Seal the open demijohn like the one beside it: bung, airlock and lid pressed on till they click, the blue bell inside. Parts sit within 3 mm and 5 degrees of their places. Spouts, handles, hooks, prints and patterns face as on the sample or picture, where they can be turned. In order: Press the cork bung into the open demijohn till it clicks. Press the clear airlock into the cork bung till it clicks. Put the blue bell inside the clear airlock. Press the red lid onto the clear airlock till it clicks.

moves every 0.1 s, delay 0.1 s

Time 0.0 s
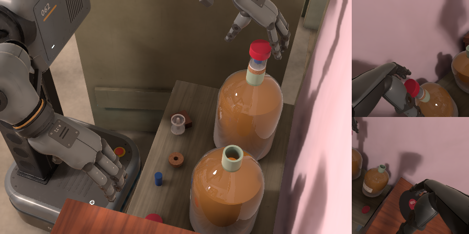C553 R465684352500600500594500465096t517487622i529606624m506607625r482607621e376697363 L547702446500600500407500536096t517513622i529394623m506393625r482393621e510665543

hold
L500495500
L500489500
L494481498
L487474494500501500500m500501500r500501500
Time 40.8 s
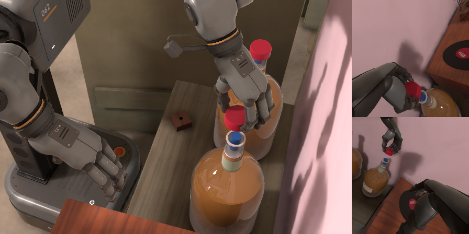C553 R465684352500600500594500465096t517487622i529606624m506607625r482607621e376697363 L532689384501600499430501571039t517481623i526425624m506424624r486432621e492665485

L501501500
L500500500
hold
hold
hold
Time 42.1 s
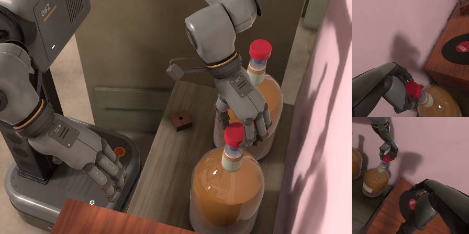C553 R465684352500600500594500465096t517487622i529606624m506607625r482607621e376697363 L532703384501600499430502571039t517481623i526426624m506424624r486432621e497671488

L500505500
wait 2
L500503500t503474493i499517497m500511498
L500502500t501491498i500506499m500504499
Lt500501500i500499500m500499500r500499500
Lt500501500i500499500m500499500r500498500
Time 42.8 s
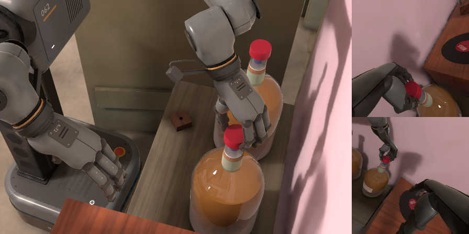C553 R465684352500600500594500465096t517487622i529606624m506607625r482607621e376697363 L532703384501600499430502571043t517483623i526424625m506423625r485431621e497672488

Lt500501500i500498500m500498500r500497500
Lt500501500i500498500m500498500r500497500
Lt500506500i501495500m500494500r499493500
Lt500508500i501494500m500494500r499489500
L500499500t500505500i500496500m500497500
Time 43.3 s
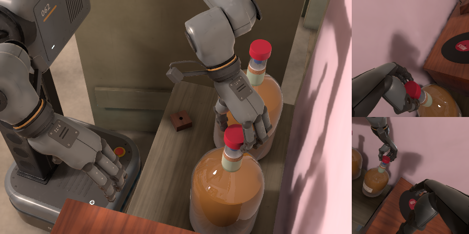C553 R465684352500600500594500465096t517487622i529606624m506607625r482607621e376697363 L532704384501600499430502571050t517486623i527420625m506418625r485426621e497672488

L500498500t500501500i500499500m500501500
L499494501
L499488502499499500500
L499486503
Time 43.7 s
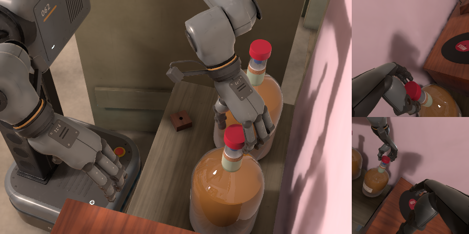C553 R465684352500600500594500465096t517487622i529606624m506607625r482607621e376697363 L532702384501600499430502571055t517489623i527418625m506418625r484418621e497671488

L499487503499500499500e502498502
L500491501
hold
hold
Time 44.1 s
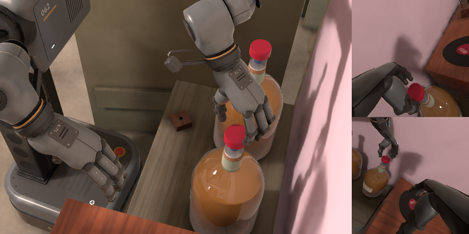C553 R465684352500600500594500465096t517487622i529606624m506607625r482607621e376697363 L532697385502600497429503571054t517489623i527418625m506418625r484418621e497670489

Lt500498500m500501500r500501500
Lt500493500i499506500m500506500r501506500
Lt500487500i499512500m500512500r501512500
Lt500488500i499512500m500512500r501512500
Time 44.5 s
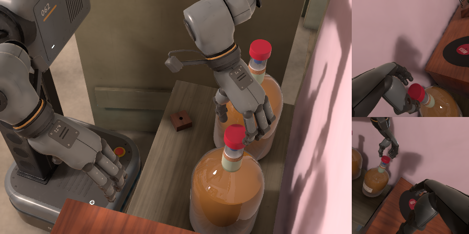C553 R465684352500600500594500465096t517487622i529606624m506607625r482607621e376697363 L532697385502600497429503571043t517483623i526423625m506424625r485424621e497670489

Lt500490500i499512500m500512500r501512500
Lt500491500i499511500r501506500
Lt500492500i499505500m500506500r501506500
Lt500497500i500504500m500504500r500504500
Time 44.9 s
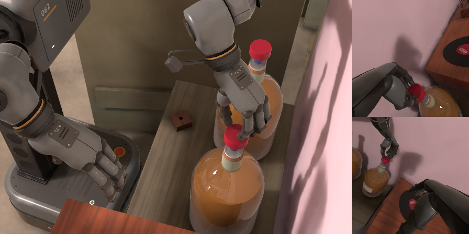C553 R465684352500600500594500465096t517487622i529606624m506607625r482607621e376697363 L532697385502600497429503571018t517471624i525437625m506435625r486435621e497670489

Lt500497500
Lt501494498i500506499m500503499
Lt500499500i500501500m500501500
L500502501
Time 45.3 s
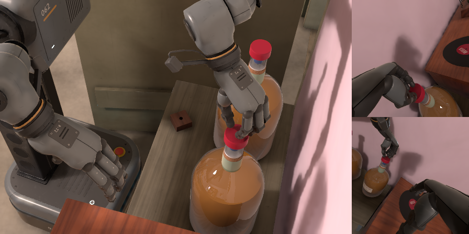C553 R465684352500600500594500465096t517487622i529606624m506607625r482607621e376697363 L532697385502600497429503571010t517466623i525441624m506439624r486438621e497670489

L500507501
L500510500
L501512500
L501516499
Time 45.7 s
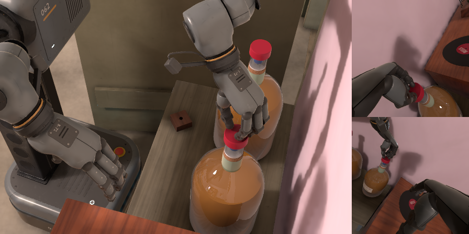C553 R465683353500600500594500465096t517487622i529606624m506607625r482607621e376697363 L532699385503600497430504571013t517468623i525439625m506438625r486438621e498671489

L502520499
L504521498
hold
Lt501503502
Lt501504502
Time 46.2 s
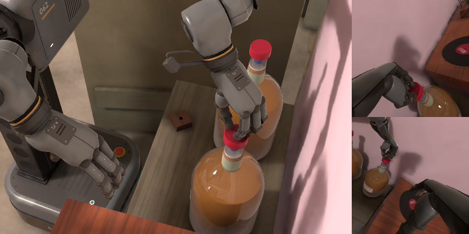C553 R464683353500600500594500465096t517487622i529606624m506607625r482607621e376697363 L531699385502600496430504571011t516465623i525438625m506438625r486438621e498671489

hold
L505517497t502505502
L504511497t502506502i500500499
L504500498
L502487498t501506502
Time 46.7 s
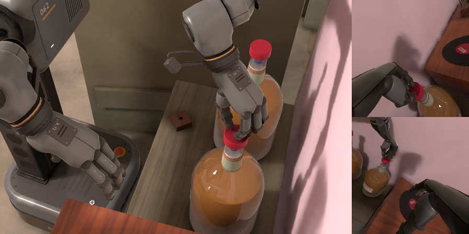C553 R465684353500600500594500465096t517487622i529606624m506607625r482607621e376697363 L532699385502600498429503571013t518468624i525439624m506438625r486438621e497670489

L496473506t500511501i501494501m500494500r499494500
L487464518t499511500i501489501m500489500r499491500
L483468527t499513499i501484501m500486500r499488500
L483478530t499510499i501487500m500487500r499489500
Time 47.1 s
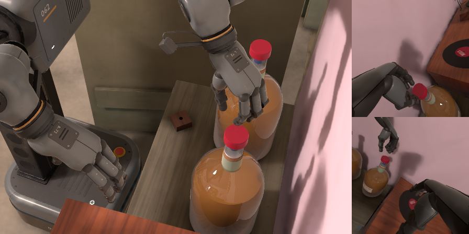C553 R465683352500600500594500465096t517487622i529606624m506607625r482607621e376697363 L528686391502600497430504571035t517480625i526428625m506429625r485429621e500664495

L485488527r499490500
L487492522
L489494516
L492496511
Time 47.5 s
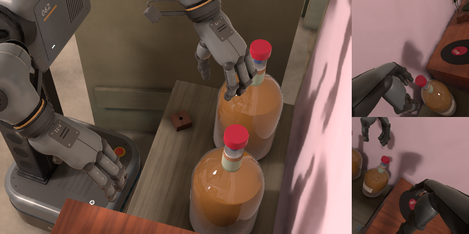C553 R465684352500600500594500465096t517487622i529606624m506607625r482607621e376697363 L522682401502600497429504571049t517486624i527421625m506420625r484420621e504662505

L496498506
L499500502
hold
hold
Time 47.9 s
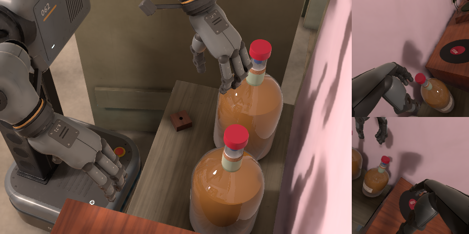C553 R465684352500600500594500465096t517487622i529606624m506607625r482607621e376697363 L521681403502600497429503571049t516486624i527420625m506420625r484420621e505662506

hold
hold
hold
hold
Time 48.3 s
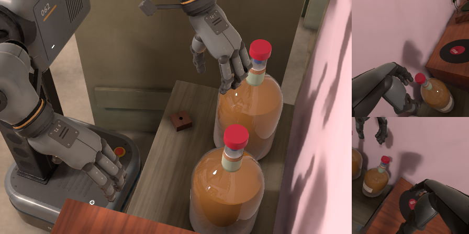C553 R465684352500600500594500465096t517487622i529606624m506607625r482607621e376697363 L521681403502600498429503571049t516486624i527420625m506420625r484420621e505662506

hold
hold
hold
hold
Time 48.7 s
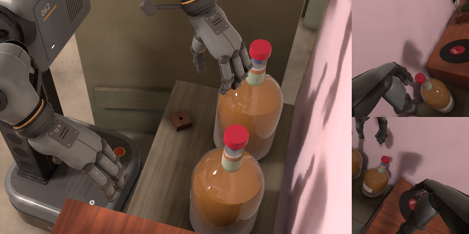C553 R465684352500600500594500465096t517487622i529606624m506607625r482607621e376697363 L521681403502600498429503571049t516486624i527420625m506420625r484420621e505662506

done
